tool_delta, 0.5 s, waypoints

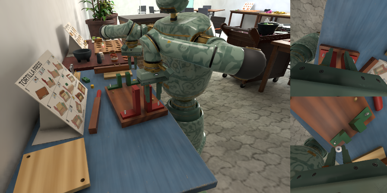R -81 346 923, -1 100 -1, -99 -1 12, 20. L 21 340 564, 0 100 0, -92 0 -38, 36. Base. Camera 483, -2 51 86, 100 3 0

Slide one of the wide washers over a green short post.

R504482549501500500497 L500500500500500500500 B500500500
